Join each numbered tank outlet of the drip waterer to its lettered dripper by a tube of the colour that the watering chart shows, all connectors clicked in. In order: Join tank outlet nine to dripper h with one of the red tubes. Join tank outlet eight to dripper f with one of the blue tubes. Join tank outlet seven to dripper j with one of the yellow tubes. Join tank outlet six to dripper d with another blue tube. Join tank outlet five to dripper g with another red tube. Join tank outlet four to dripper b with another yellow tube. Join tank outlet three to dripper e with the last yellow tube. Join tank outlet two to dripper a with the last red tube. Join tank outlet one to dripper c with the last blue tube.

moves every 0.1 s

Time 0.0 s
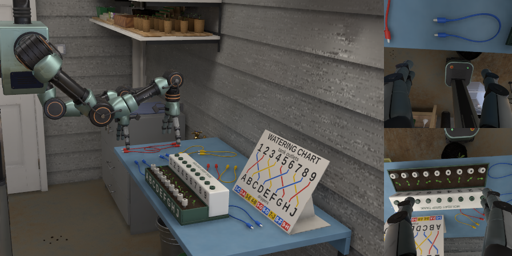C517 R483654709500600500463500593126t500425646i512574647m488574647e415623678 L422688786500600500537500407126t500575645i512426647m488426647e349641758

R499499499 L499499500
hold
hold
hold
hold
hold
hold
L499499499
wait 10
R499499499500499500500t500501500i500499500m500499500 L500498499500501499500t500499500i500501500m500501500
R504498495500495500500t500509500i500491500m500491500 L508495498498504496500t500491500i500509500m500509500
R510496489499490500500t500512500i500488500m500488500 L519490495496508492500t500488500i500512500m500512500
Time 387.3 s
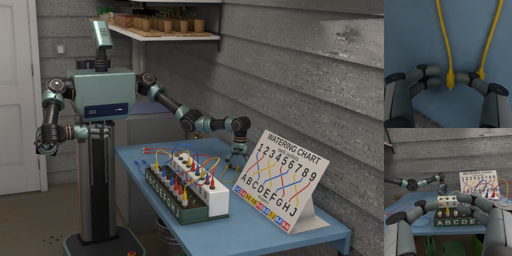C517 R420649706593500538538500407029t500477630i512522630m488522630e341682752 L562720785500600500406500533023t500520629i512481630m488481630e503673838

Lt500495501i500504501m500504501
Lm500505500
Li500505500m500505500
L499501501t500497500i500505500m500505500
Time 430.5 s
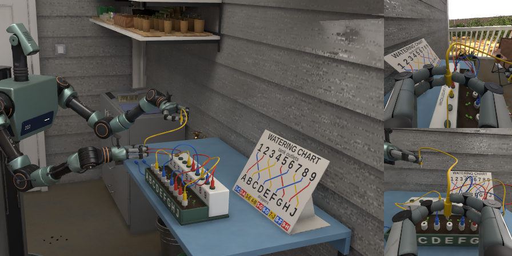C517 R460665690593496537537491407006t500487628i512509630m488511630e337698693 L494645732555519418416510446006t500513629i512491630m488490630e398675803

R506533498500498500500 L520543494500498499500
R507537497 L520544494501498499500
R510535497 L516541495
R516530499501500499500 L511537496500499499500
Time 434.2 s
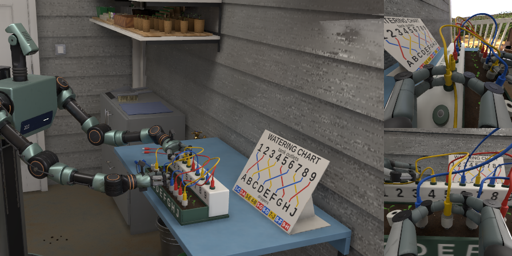C517 R482693696592496539538491408006t500487628i512509630m488510631e353685697 L498684726558518420418512443006t500513629i512491630m488489630e391684801

hold
R500508500499500503500 L500507500501500503500
R500509500498500506500 L500508500501500505500
R500512500498500508500 L500512500503500506500
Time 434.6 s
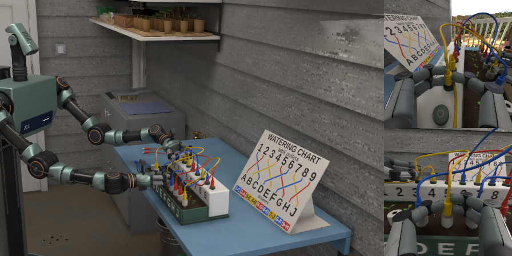C517 R482693696592500539538491408006t500487628i512509630m488510631e353685697 L498685726557520421418510443006t500513629i512491630m488489630e391684801

R501516500498500507500 L501515499505500505500
R501517500498500505500 L500516499504500504500
R501518500500500503500 L500517499
R500514500503500500500 L500514500497500502500
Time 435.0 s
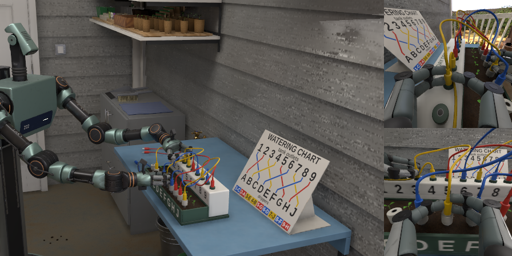C517 R482694696592504538539492408006t500487628i512509630m488510631e354685697 L498686726557525422418509443006t500513629i512491630m488489631e392682801

R500514499506500498500 L500514501494500501500
R499514499504500496500 L499514501494500498500
R498514499501500495500 L498514501497500496500
R498514499500500496500 L499513501499500497500
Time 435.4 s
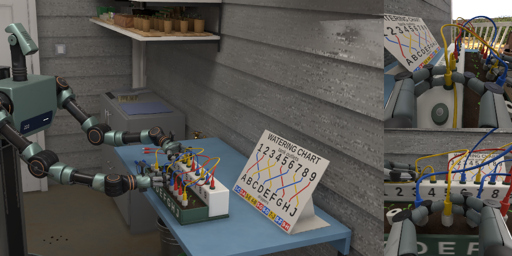C517 R482694696592496538538492408006t500487629i512509631m488510631e354684697 L498686726558516420419509442006t500513629i512490630m488489631e391684802

R498514499500500499500
R499514500497500503500 L499513500504501501500
R499513501495500505500 L499512499507501502500
R500509500497500504500 L499508500505500503500
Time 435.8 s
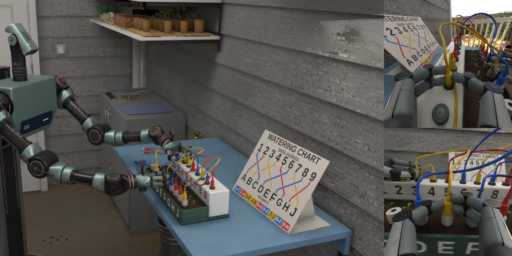C517 R482694696592499538538489408006t500487628i512509631m488511631e354685697 L498686726558520421418512443006t500513629i512490630m488489630e391684801

R500505500501500502500 L499505500500500503500
R499504499502500501500 L499504501
L499504501
L499504501500500501500
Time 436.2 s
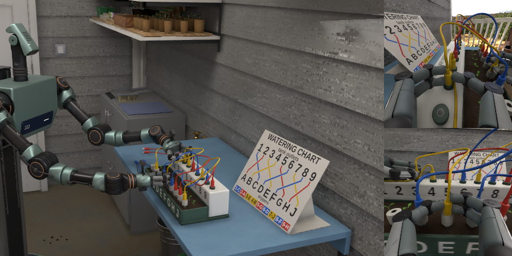C517 R482694696592500538538491408006t500487629i512509631m488510631e353686697 L498685726558520421418510443006t500513629i512491630m488489630e391684801

hold
hold
R499502500m500488493 L499501501t500487492i500511494
R498499499t500509495i500494496m500492495 L498499501t500492495i500505496m500507496
R494498497t500500499i500503498m500502498 L496497505t500502500i500495499m500497499
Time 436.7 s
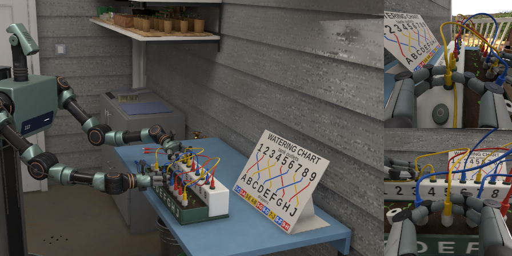C517 R482694696592500538538491408006t500487629i512510631m488511631e352686698 L498685726557521421418509443007t500513629i512490630m488489631e391684801

R488497494t500493502i500509500m500508500 L492495510t500509501i500489501m500490500
R479496490t500492501i500510500m500509499 L488491516t500510501i500488501m500489500
R471493488t500493501m500508500 L484485518t500509501
R464490486t500498499i500503500m500503500 L484473519t500503500i500496500m500496500
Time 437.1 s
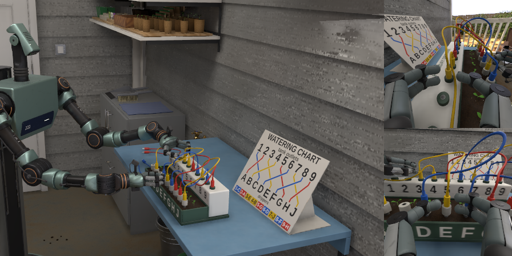C517 R474692692592500538538491408024t500479630i512519630m488520630e346693697 L493681733557521421418509443028t500524630i512478631m488478631e388689805

R460486484500499500500 L484463518499501499500m500499500
R461481488499496504500t500501500 L481452513498503495500
R467477493497493510500 L478445506497506491500
R483477500494492520500 L478442493496511488500
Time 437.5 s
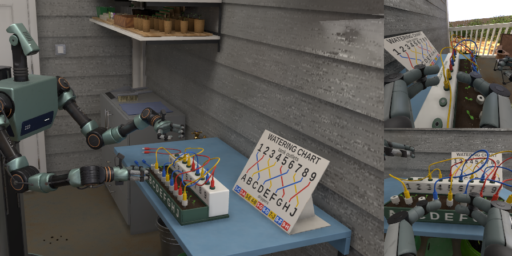C517 R459685688589511544544493411023t500479630i512519630m488520630e335699691 L486661737554513417416514447028t500523630i512478631m488478631e387691808

R499478504492493529500 L481444482495515488500
R508471508493499533500 L485452474493515490500
R507462510494505534500 L486459471490513491500
R501452514494510533500 L485469474488509493500
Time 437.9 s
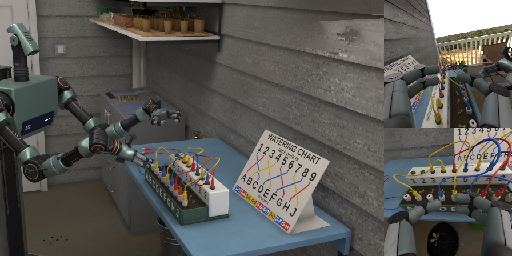C517 R462674691575552541544507410023t500480630i512519630m488520630e350686690 L479642726538497408410522462028t500523630i512478631m488478631e392685804

R495447518493514532500 L486479481488504495500
R489449522493516530500 L491490490492501498500
R485454523493516526500
R484462519494514520500
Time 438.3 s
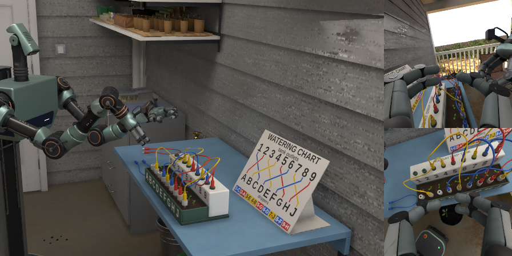C517 R457654699555581521520512403023t500480630i512519630m488520630e367664700 L476638722536487408410521462028t500523630i512478631m488478631e390685800

R486472513495511514500
R491486506497506508500
hold
hold
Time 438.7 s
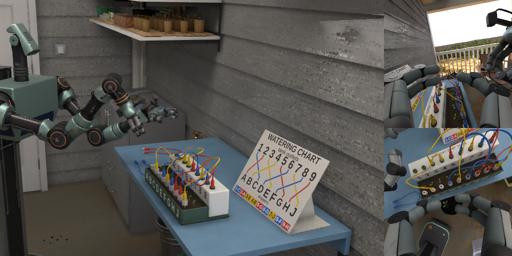C517 R454649701548586514511510401023t500480630i512519630m488520630e371655705 L476638722536487408410521462028t500523630i512478631m488478631e390685800

hold
hold
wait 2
R499500500
hold
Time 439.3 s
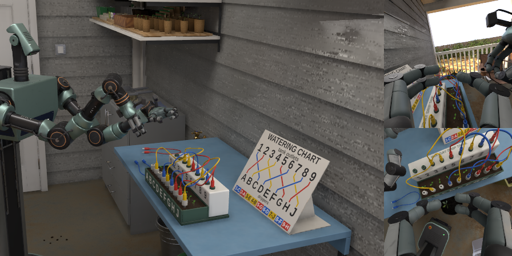C517 R454650701548586514511510401023t500480630i512519630m488520630e371655705 L476638722536488408410521462028t500523630i512478631m488478631e390685801

hold
hold
B499503502
B496510507
B492521514
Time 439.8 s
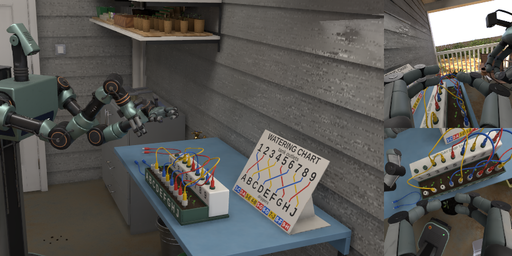C517 R455650704548586515513510401023t500480630i512519630m488520630e372655707 L477639725537488408410521461028t500523630i512478631m488478631e390685803

B488532522
B484542530
B480550536
B477557541
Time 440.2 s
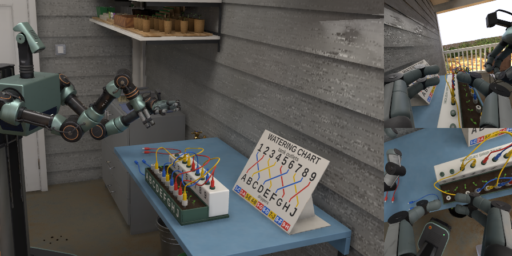C517 R460650739547586519521510403023t500480630i512519630m488520630e376655731 L480639762545488412414521453028t500523630i512478631m488478631e387685827

B475561544
B474563546
B473565547
B473564546
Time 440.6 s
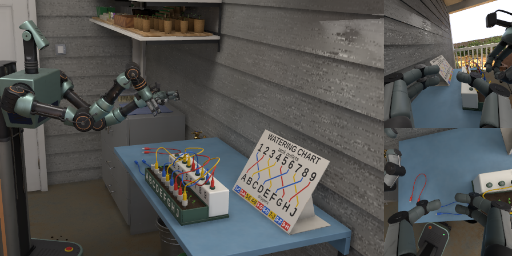C517 R461650789544586525534510406023t500480630i512519630m488520630e379656769 L478639814556487418421520442028t500523630i512478631m488478631e377685866

B475559543
B477555541
B481547535
B485540529
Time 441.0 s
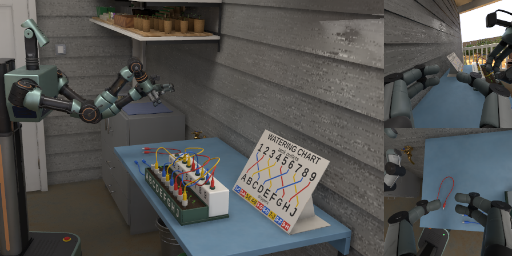C517 R457649831541586529544510411023t500480630i512519630m488520630e378655803 L471638858565487425428521434028t500523630i512478631m488478631e365685899

B489530521
B493518513
hold
hold
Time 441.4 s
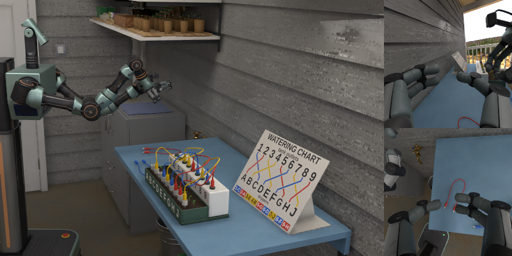C517 R455649843540586531547509412023t500480630i512519630m488520630e376655816 L468638871567487427430520432028t500523630i512478631m488478631e359685911

hold
hold
hold
hold
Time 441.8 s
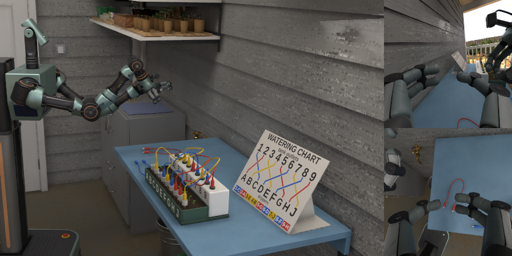C517 R455650842540586531547510412023t500480630i512519630m488520630e376655815 L468639869567488427430521432028t500523630i512478631m488478631e359685911

hold
hold
R499501498 L499500498
R499509499499501502500 L498507498501502502500
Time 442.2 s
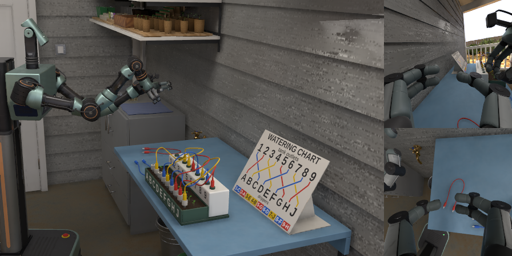C517 R455650842540586531547510412023t500480630i512519630m488520630e376656815 L468639869567488427430521432028t500523630i512478631m488478631e359685911

R498520498497503505500 L496517496502504504500
R497536498496504509500 L493529494503506507500
R495547496495505511500 L491538492503508510500
R492555494493506512500 L488546491503510512500
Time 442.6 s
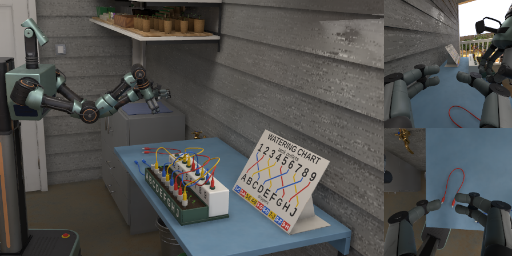C517 R454666840530593523540510409023t500480630i512519630m488520630e375660816 L466652867561498421422515439028t500523630i512478631m488478631e358686912

R489559494492506513500 L485549491504511513500
R485560494491506514500 L482547492504511512500
R482560493490506514500 L482542494503510512500
R481555493491505513500 L485532496502508509500
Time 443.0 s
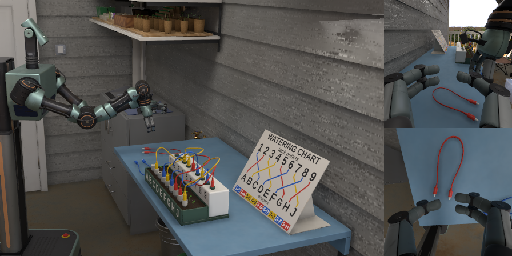C517 R448691838512599509530505405023t500480630i512519630m488520630e371668818 L459671864548511413412503452028t500523630i512478631m488478631e355689913

R481549494492504511500 L488522497502506506500
R483538495493503509500 L493512498501503503500
R486527496494502506500
R492514497497501503500
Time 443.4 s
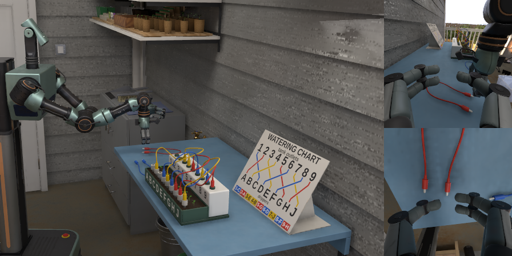C517 R441706836500600500526500403023t500480630i512519630m488520630e367673820 L457676863544514411411500455028t500523630i512478631m488478631e354690913

R496504499
hold
R499498500500500500500
hold
hold
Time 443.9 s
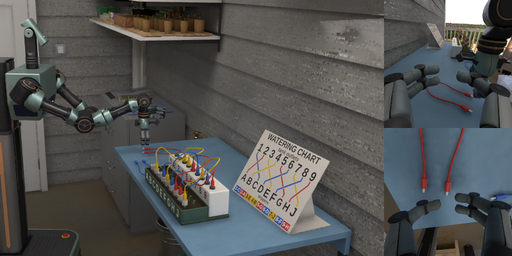C517 R441707836500600500526500403023t500480630i512519630m488520630e367673820 L457676863544514411411500455028t500523630i512478631m488478631e354690913

L498499499
hold
hold
R499498499
hold
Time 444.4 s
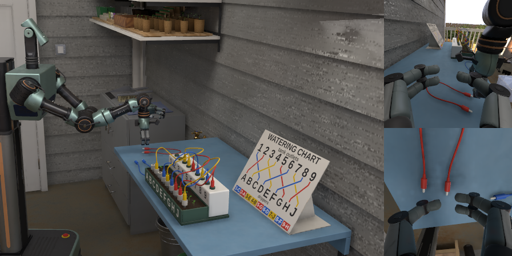C517 R441706836500600500526500403023t500480630i512519630m488520630e367673820 L456676863544514411411500455028t500523630i512478631m488478631e354690913

hold
hold
R504507501500501500500
R509514502500503500500
R511519502500503500500
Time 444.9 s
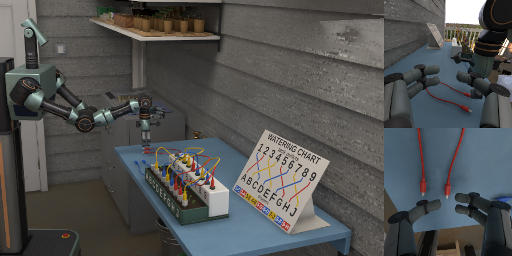C517 R443709836500600500524500403023t500480630i512519630m488520630e368672819 L456676863544514411411500455028t500523630i512478631m488478631e354690913

R509519502500503500500
R505518501
R502516500
R499513500
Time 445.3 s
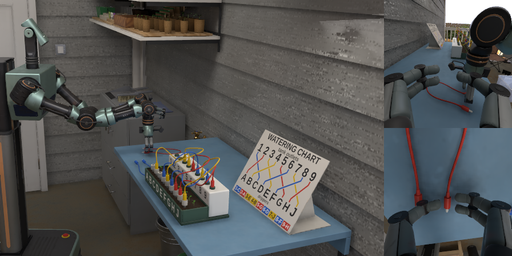C517 R446717837499600500522500402023t500480630i512519630m488520630e370669818 L457676863544514411411500455028t500523630i512478631m488478631e354690913

R499509500
R499505500
R499502499
hold
